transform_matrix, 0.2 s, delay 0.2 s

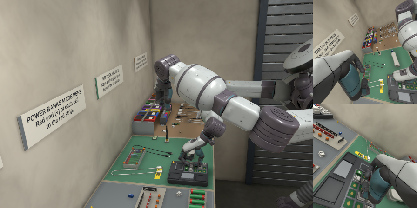R 680 161 41, -1 0 -100, 99 -10 -1, 6, tips 24 39 133, 26 77 135, 9 54 92. L 800 248 383, 0 0 -100, -50 87 0, 10, tips 24 -37 133, 26 -80 136, 9 -55 93. Base. Camera 599 1330 773, 20 -93 -31, -98 -20 -4
right matrix: 0.104 0.995 -0.008 0.680 0.995 -0.104 -0.002 0.161 -0.003 -0.007 -1.000 0.041; gripper: 0.006; thumb: 0.024 0.039 0.133; index: 0.026 0.077 0.135; middle: 0.009 0.054 0.092
left matrix: -0.867 -0.499 0.000 0.800 -0.499 0.867 0.001 0.248 -0.001 0.001 -1.000 0.383; gripper: 0.010; thumb: 0.024 -0.037 0.133; index: 0.026 -0.080 0.136; middle: 0.009 -0.055 0.093
base: 0.000 0.000 0.000

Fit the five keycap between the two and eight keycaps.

right matrix: 0.104 0.995 -0.007 0.675 0.995 -0.104 -0.002 0.113 -0.003 -0.007 -1.000 0.071; middle: 0.009 0.055 0.092
left matrix: -0.867 -0.499 0.001 0.799 -0.499 0.867 0.001 0.248 -0.001 0.001 -1.000 0.383; index: 0.026 -0.080 0.135; middle: 0.009 -0.054 0.092
